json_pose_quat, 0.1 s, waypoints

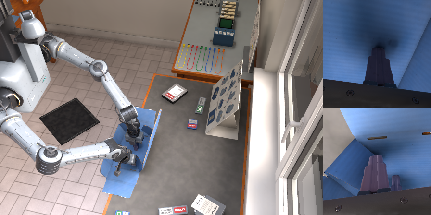R 597 -147 797, 23 36 -91, -97 11 -20, 0. L 584 -28 765, 6 -5 -100, 100 -7 6, 0. Base. Camera 911 -1064 2310, -11 66 -74, 99 17 0
{"right": {"position": [0.597, -0.147, 0.797], "rotation": [0.211, -0.664, 0.715, 0.053], "gripper": 0.000}, "left": {"position": [0.584, -0.028, 0.765], "rotation": [0.040, 0.733, 0.679, 0.004], "gripper": 0.000}, "base": [0.000, 0.000, 0.000]}

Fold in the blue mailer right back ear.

{"right": {"position": [0.590, -0.203, 0.797], "rotation": [0.341, -0.629, 0.679, 0.166]}, "left": {"position": [0.583, -0.028, 0.757], "rotation": [0.044, 0.733, 0.679, 0.003]}}
